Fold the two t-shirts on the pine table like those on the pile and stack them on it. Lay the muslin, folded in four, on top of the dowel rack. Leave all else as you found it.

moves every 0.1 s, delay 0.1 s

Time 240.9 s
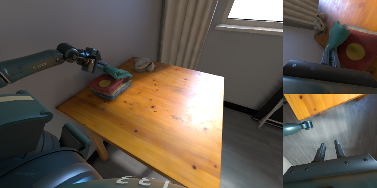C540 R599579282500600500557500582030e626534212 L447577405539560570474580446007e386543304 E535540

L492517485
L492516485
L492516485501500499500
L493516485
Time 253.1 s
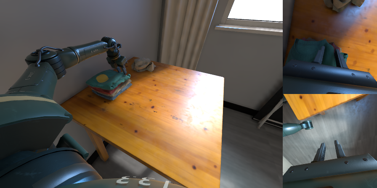C540 R599579282500600500557500582030e626534212 L467598424518593533588500452034e423543339 E535540

L500500500
hold
L500500500500500500494
hold
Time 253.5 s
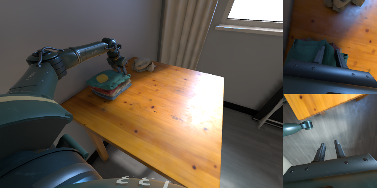C540 R599579282500600500557500582030e626534212 L467598424518593533588500452034e423543339 E535540

L502500499
L503500498500500500494
L503500498
L502500499500500500494
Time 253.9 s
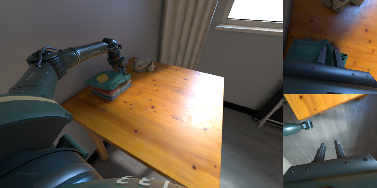C540 R599579282500600500557500582030e626534212 L468598424518593533587500452022e423543339 E535540

L502500499
L503500499500500500494
L503500498
L503500498500500500497
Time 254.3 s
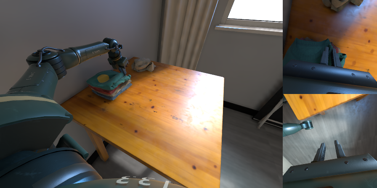C540 R599579282500600500557500582030e626534212 L469598423518593533588500452011e423543339 E535540

L502500499
L502500499500500500497
hold
L500500500
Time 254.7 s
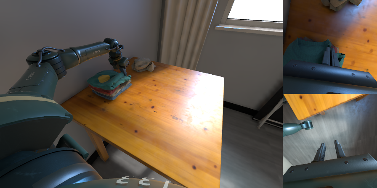C540 R599579282500600500557500582030e626534212 L470598423518593533587500452003e423543339 E535540

hold
hold
L500500500500500500504
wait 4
L500496500
L500491499
L501489499
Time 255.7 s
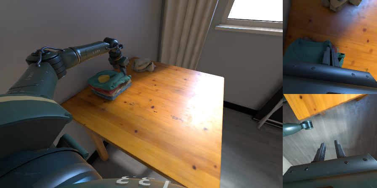C540 R599579282500600500557500582030e626534212 L470597423518593533588500452003e423543339 E535540

L501489499
L501493499
hold
hold
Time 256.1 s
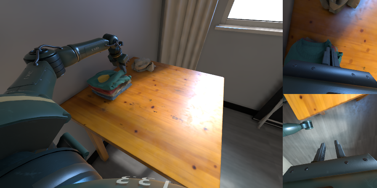C540 R599579282500600500557500582030e626534212 L470594422518593533588500452003e423542339 E535540

hold
L504499497499501497500
L508498494498502494500
L509499492498502493500
L508501493497502492500
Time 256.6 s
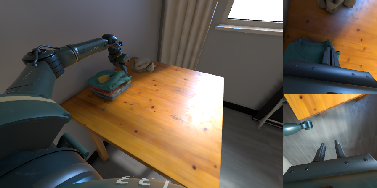C540 R599579282500600500557500582030e626534212 L472593421524592531587494450003e422542338 E535540

L508503493496502491500
L507504493496502492500
L504503496498501495500
L502501499499500498500
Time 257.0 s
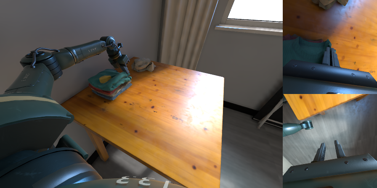C540 R599579282500600500557500582030e626534212 L475594418535590526584482449003e420543337 E535540

hold
hold
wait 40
L499500500
L498501502
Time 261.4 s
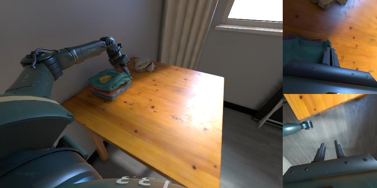C540 R599579282500600500557500582030e626534212 L475595418536590526584481449003e420544337 E535540

L496503504
L496504505
L496504505
L497502504
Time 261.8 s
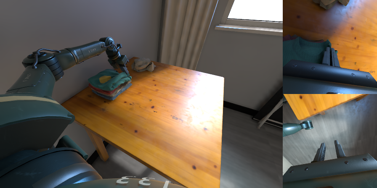C540 R599579282500600500557500582030e626534212 L474596419536590526584481449003e421544338 E535540

hold
hold
hold
L500500500500500500523
hold
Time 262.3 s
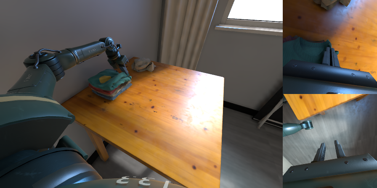C540 R599579282500600500557500582030e626534212 L473596420536590526584481449003e421544338 E535540

hold
hold
hold
hold
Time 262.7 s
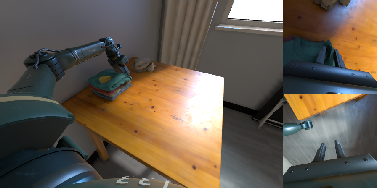C540 R599579282500600500557500582030e626534212 L473596420536590526584481449026e421544338 E535540

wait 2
L500494499
L500487498
L500484498
L500485497
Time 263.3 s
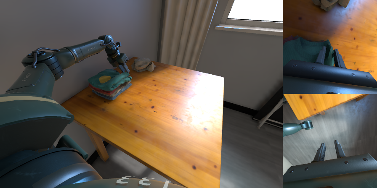C540 R599579282500600500557500582030e626534212 L473593420536590526584481449026e421543338 E535540

L501482494502503502500
L501478490503507504500
L502475486504509506500
L502476484504510506500
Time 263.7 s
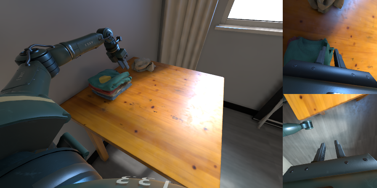C540 R599579282500600500557500582030e626534212 L474584416534590526581486443026e419541337 E535540

L503480483504511506500
L503486481504512506500
L503490479504513506500
L503490479504513506500
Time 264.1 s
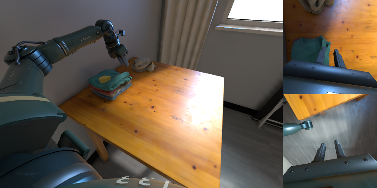C540 R599579282500600500557500582030e626534212 L475576408530592527571497429026e415538335 E535540

L503491478503514506500
L504491477503514506500
L504491476504514506500
L505490476504514506500
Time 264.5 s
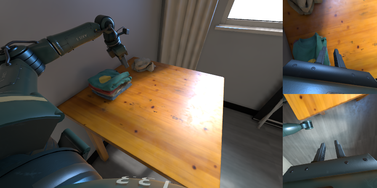C540 R599579282500600500557500582030e626534212 L477572399527593526555508417026e411537332 E535540

L504491476504514506500
L504491477503515505500
L504490476503515505500
L504490476504514506500
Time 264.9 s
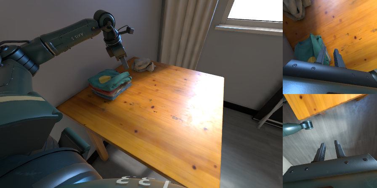C540 R599579282500600500557500582030e626534212 L479568388525593526534517407026e408537330 E535540

L504491476504514506500
L504492478503513506500
L502495487502508504500
hold
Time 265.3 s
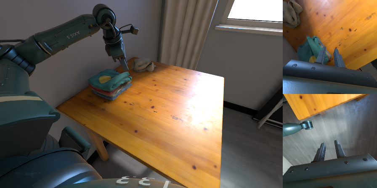C540 R599579282500600500557500582030e626534212 L481564379522594527514524404026e406536329 E535540

L500500500
hold
L500501501499499499500
L497505508498493498500e501498500
L494509515497487498500e502497501
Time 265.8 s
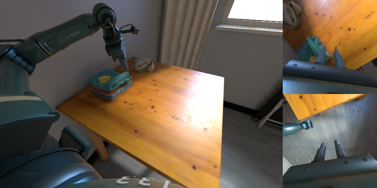C540 R599579282500600500557500582030e626534212 L481564378522594526513524404026e406536329 E535540

L494510518497484497500
L494510518497483497500
L493510518497483497500
L493510519497484497500
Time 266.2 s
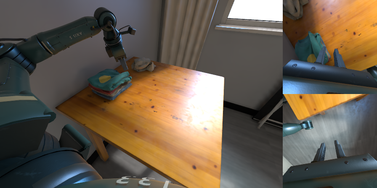C540 R599579282500600500557500582030e626534212 L478568385519594526535518408026e407535329 E535540

L493511518496484497500
L493511518496483497500
L493510518497483497500
L493510518497484497500
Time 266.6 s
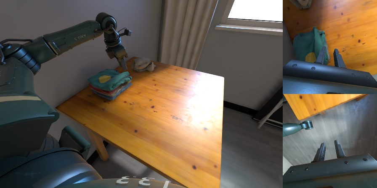C540 R599579282500600500557500582030e626534212 L475573393517595526558511419026e409536331 E535540

L493510517497484497500
L494511517497483497500
L494514519497484497500
L492518522497484497500
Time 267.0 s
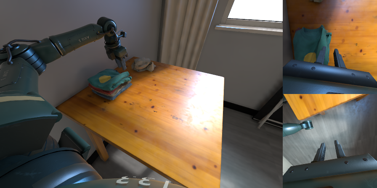C540 R599579282500600500557500582030e626534212 L472577401515596525576505435026e412537333 E535540

L492520522497484497500
L493520521497484497500
L495519516498487497500
L496517512499491498500
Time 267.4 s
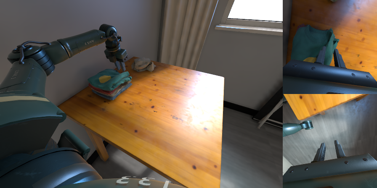C540 R599579282500600500557500582030e626534212 L468585410514596524590498456026e417539336 E535540

L498515507
L500513503500498500500
L501513501
L501514501
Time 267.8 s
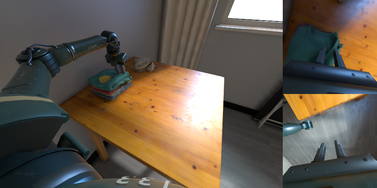C540 R599579282500600500557500582030e625534212 L467592414513596524593496464026e419541337 E535540

L501514501
L501513501
hold
L500503500
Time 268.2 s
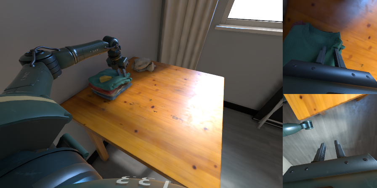C540 R599579282500600500557500582030e626534212 L468598414513596524593496464026e420543338 E535540

hold
hold
L499500501500500500534
hold
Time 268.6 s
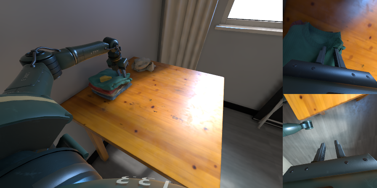C540 R599579282500600500557500582030e626534212 L468599414513596524593496464026e420543338 E535540

L499500501
L498500501
L498500501
L498500501
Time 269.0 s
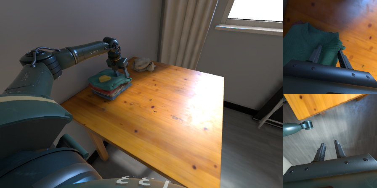C540 R599579282500600500557500582030e625534212 L467598415513596524593496464059e420543338 E535540

hold
hold
hold
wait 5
L499494500
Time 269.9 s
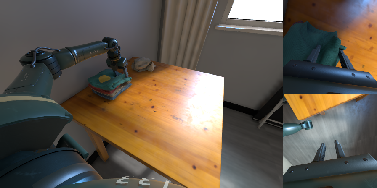C540 R599579282500600500557500582030e625534212 L467598415513596524593496464060e420543338 E535540

L499488500
L499484499
L500484499
L500484499
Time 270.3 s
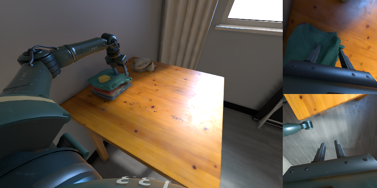C540 R599579282500600500557500582030e625534212 L466593415513596524593496464060e419542337 E535540

L501485498500501500500
L503483495500506501500
L505481492500510503500e500491499
L506479490501513504500e499491500
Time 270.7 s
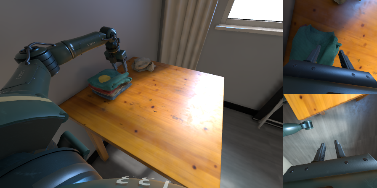C540 R599579282500600500557500582030e626534212 L467586413514596523591497458060e419540337 E535540

L507479489501514504500e500492500
L507480488500514504500
L507481489500513504500
L505487493500508502500
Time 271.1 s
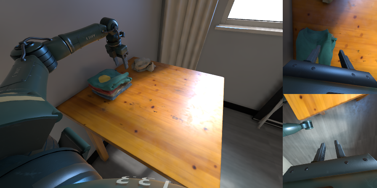C540 R599579281500600500557500582030e625534212 L470577408512597522581503441060e419536337 E535540

hold
hold
hold
L504499492500507502494
L509498483500515503500
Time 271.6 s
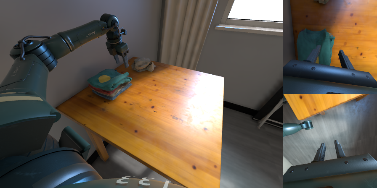C540 R599579282500600500557500582030e626534212 L471575407512597521578504437060e419535337 E535540

L511498479501518504494
L510498479501518504494
L510498480500518504494
L511497480500518504494
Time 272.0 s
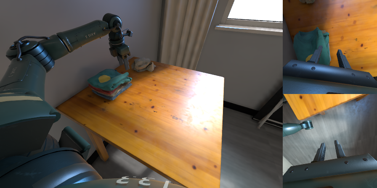C540 R599579282500600500557500582030e626534212 L475574399511597519560509420048e417535336 E535540

L511498480500517504494
L510498480500517504494
L510498480500518504494
L511498480500518503500
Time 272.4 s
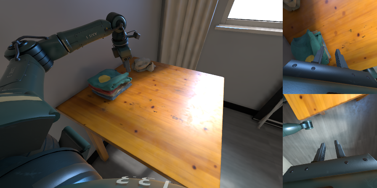C540 R599579282500600500557500582030e626534212 L480573390510598516536512407036e417535336 E535540

L511498480499517503500
L511498480499518504500
L511498480500518504500
L511498480500517504500
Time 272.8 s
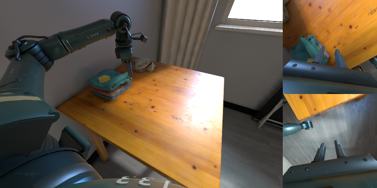C540 R599579282500600500557500582030e626534212 L486572380509599513506513401034e418535336 E535540

L511499480500517504500e503494501
L512500481500518503500e503494501
L511501482499518502500e504499502
L511502482499518502500
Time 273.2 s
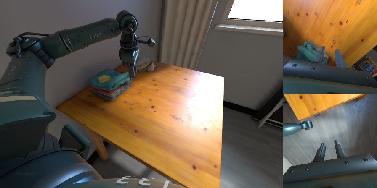C540 R599579282500600500557500582030e625534212 L490572373507599512482513402034e419533337 E535540

L512503482499518502500
L512503483498518502500
L512504483498518502500
L512504483499518502500
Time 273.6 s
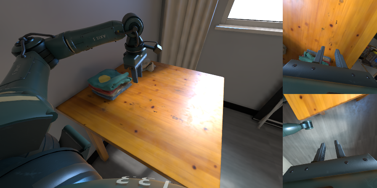C540 R599579282500600500557500582030e625534212 L495573365507599508456510411034e421533338 E535540

L512503482499518502500
L511503482499518502500
L511504483499518502500
L512504483499518502500
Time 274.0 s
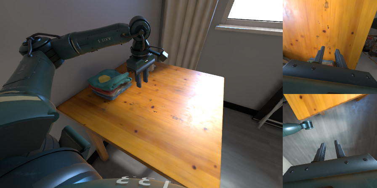C540 R599579282500600500557500582030e625534212 L500575357505600505433508426034e425534340 E535540

L512503483498518502500
L512503483498518502500
L512503483499518502500
L512503483499518502500e515497504
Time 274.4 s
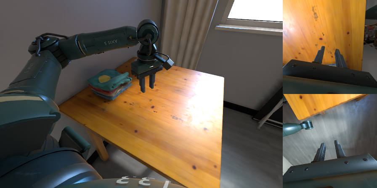C540 R599579282500600500557500582030e626534212 L506576350503600502416504447034e430534341 E535540

L512503482499518502500e515497504
L511503484499516502500e513497503
L507503490499510501500
hold
